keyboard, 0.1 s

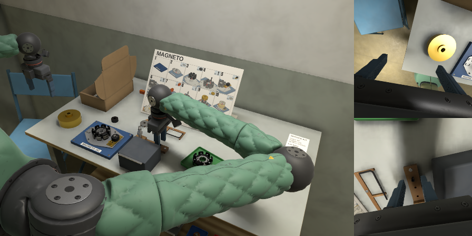R -50 773 894, 0 100 0, -47 -1 -88, 35. L -564 668 1090, 0 100 0, 90 0 -43, 110. Base. Camera 818, 1 59 81, 100 -2 0

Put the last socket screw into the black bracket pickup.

R> f3 x19
